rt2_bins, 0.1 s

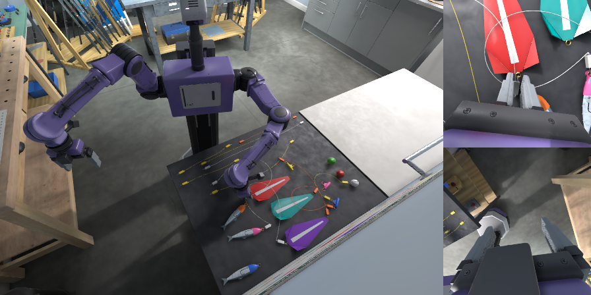R 488 -468 274, 0 0 -100, 0 -100 0, 94. L 589 167 24, 3 34 -94, 100 -9 0, 18. Base. Camera 957 -20 934, -58 9 -81, 14 99 1

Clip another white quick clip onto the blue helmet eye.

0 128 128 128 128 128 128 0 127 129 138 128 128 108 207 128 128 128
